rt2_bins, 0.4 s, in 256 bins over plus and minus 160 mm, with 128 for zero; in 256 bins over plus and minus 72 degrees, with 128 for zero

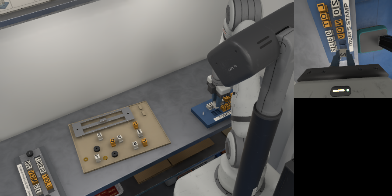R 452 -227 94, 0 1 -100, -100 9 0, 20. Base. Camera -361 558 1159, 64 -34 -68, -50 -86 -4

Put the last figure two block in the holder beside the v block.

0 126 118 102 128 128 134 255 128 128 128
